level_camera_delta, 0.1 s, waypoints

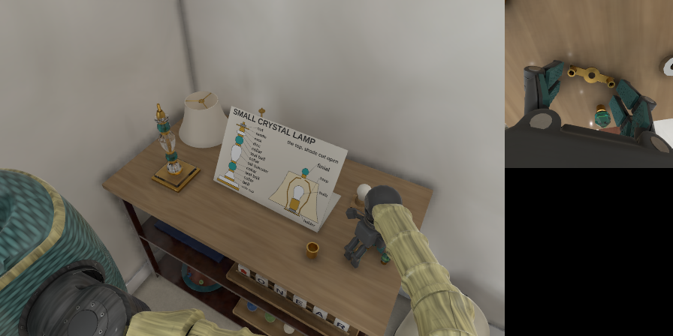R 308 923 557, 0 100 0, 88 0 48, 86. Base. Camera 943, -2 71 70, 100 3 0

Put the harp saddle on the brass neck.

R499500500500500500472 B500500500
